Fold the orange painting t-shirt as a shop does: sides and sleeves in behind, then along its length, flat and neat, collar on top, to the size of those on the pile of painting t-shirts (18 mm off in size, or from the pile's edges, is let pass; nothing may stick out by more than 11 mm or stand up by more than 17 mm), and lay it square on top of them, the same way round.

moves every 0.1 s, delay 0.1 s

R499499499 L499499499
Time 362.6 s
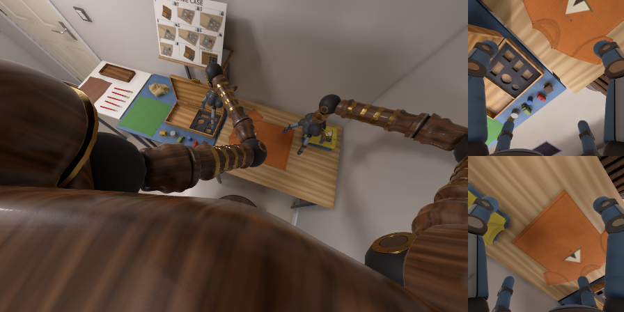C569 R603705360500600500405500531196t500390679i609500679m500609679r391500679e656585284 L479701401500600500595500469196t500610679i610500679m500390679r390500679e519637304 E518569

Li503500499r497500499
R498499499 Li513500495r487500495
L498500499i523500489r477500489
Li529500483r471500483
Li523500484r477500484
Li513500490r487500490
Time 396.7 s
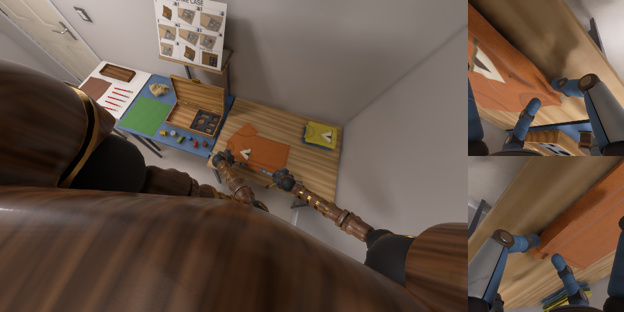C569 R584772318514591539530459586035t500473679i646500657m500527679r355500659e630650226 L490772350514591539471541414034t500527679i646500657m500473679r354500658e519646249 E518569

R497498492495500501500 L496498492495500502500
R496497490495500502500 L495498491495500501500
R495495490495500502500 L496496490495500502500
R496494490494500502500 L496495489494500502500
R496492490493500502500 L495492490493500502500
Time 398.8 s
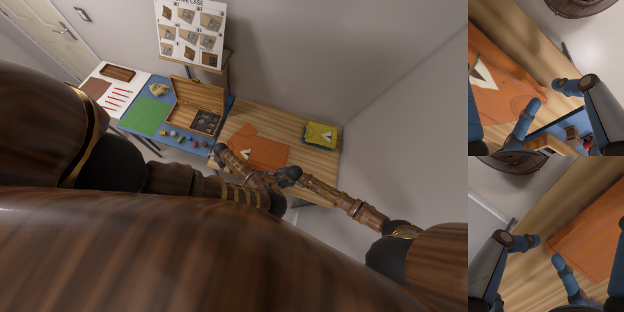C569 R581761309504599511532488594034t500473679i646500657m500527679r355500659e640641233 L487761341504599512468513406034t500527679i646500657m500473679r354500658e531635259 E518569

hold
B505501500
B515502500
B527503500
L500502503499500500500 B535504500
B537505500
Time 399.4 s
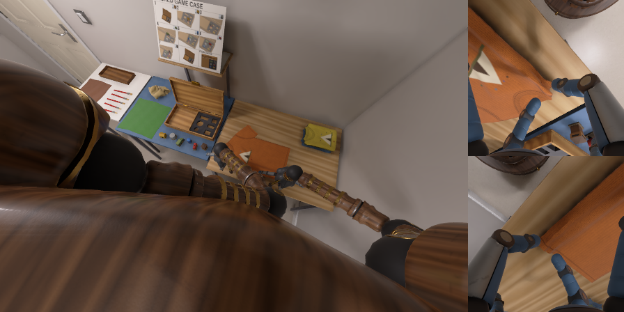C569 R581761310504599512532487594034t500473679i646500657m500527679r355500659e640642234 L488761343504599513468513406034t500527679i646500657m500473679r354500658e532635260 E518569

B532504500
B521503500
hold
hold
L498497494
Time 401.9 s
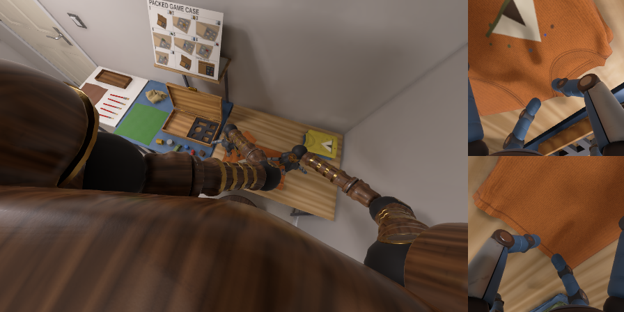C569 R591764334501600502533497595034t500473679i646500657m500527679r355500659e635642252 L498764366501600503467503406034t500527679i646500657m500473679r354500658e529635282 E518569

R506501517499500500500e495497519 L507501517498500500500
R505500514499500500500e496497517 L506501515
R504500512e496498514 L504501512
R501500507 L502500506500500500500
R500499502500500500500 L500499501
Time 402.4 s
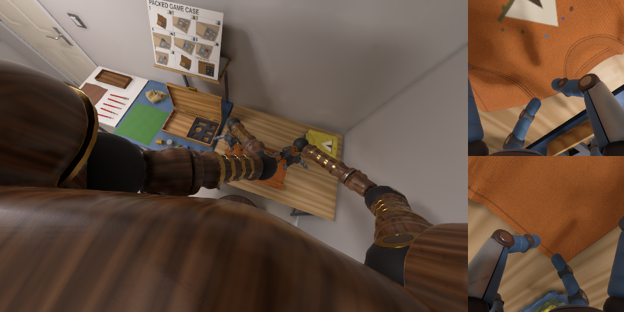C569 R594765342500600500533500595034t500473679i646500657m500527679r355500659e633641261 L502765374500600500467500405034t500527679i646500657m500473679r354500658e527635292 E518569

hold
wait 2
R499499499
hold
L498499500
hold
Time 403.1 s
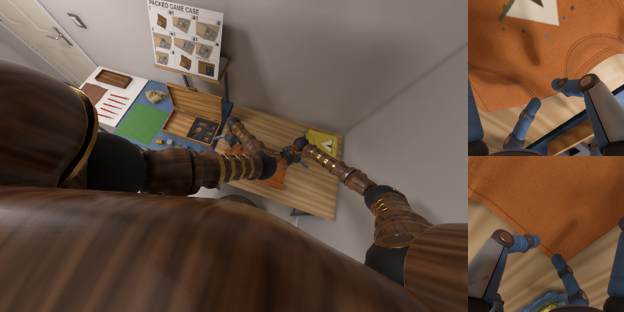C569 R594765342500600500532500595034t500473679i646500657m500527679r355500659e633641261 L502765374500600500467500406034t500527679i646500657m500473679r354500658e527635292 E518569

hold
hold
R499503499 L499503499
R499507500 L499507499
R499510500 L499510499
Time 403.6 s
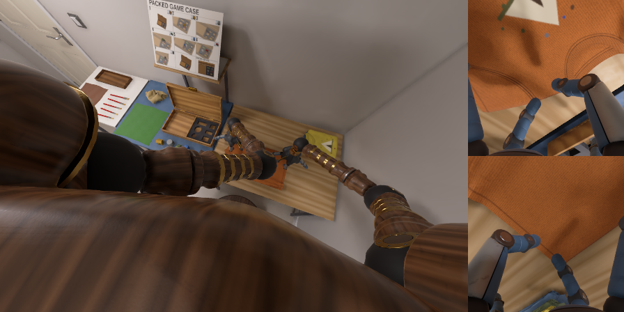C569 R594766342500600500532500595034t500473679i646500657m500527679r355500659e632641262 L502766375500600500467500406034t500527679i646500657m500473679r354500658e526635292 E518569

R500511500 L498512500
R499512500 L499513500
R499512500 L499512499
R499510499 L499510498
R499507500 L499508499
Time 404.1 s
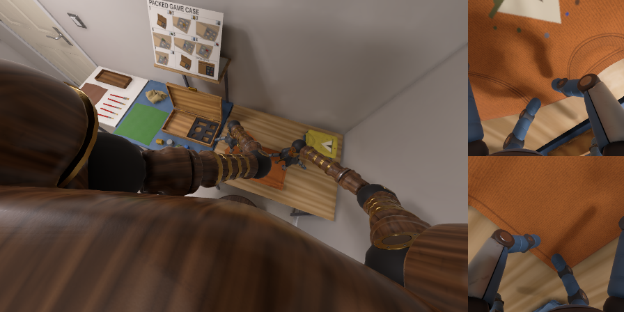C569 R594773342500600500532500595034t500473679i646500657m500527679r355500659e628643263 L502773374500600500467500406034t500527679i646500657m500473679r354500658e523638294 E518569

R499504500 L499504499
hold
hold
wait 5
L499500500
R499500499 L499501500
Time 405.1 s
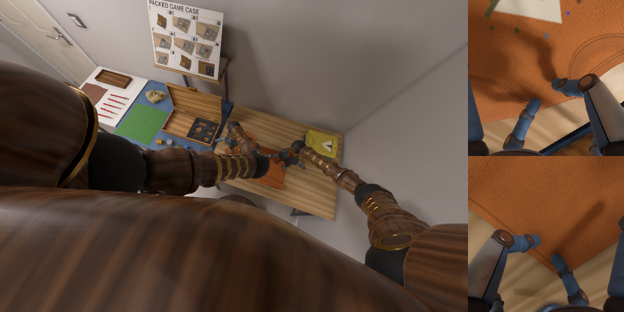C569 R594775343500600500532500595034t500473679i646500657m500527679r355500659e627644263 L502775374500600500467500406034t500527679i646500657m500473679r354500658e521640294 E518569

R499501500 L499502499
R498501500 L499502499
R498501499 L499502499
R499502499 L498502499
R499502499 L498502500
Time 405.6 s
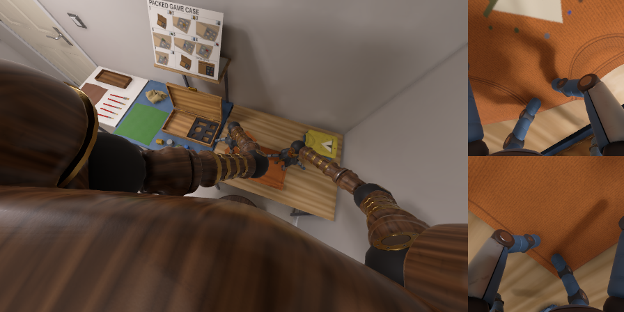C569 R594776343500600500533500595034t500473679i646500657m500527679r355500659e626645264 L502776374500600500467500406034t500527679i646500657m500473679r354500658e521640295 E518569

R499501499 L499502500
R499501499 L499502499
R499502499
R499503500
Rt500499501
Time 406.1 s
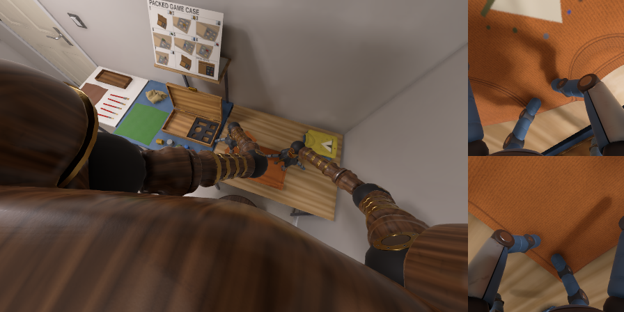C569 R595777343500600500532500595034t500474678i646500657m500527679r355500659e626645264 L502777375500600500467500406033t500526679i646500657m500474678r354500658e520641295 E518569

R499502499
Lt500501501m500499501
hold
Lt500502501
Rt500498501 Lt500502500
Lt500493501m500505500
hold
Lt500493501m500505500
Rt500497501 Lt500493500m500505500
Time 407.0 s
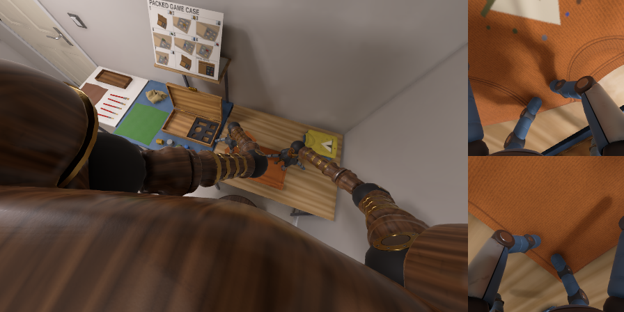C569 R595777343500600500532500595033t500474678i646500657m500526678r355500659e626645265 L502776375500600500467500406024t500521679i646500657m500477679r354500658e520641296 E518569

Rm500501501 L500502500t500493500m500505500
Lt500493500m500505500
Rt500497502 Lm500505500
Rm500502502 Lm500505500
Lm500505499
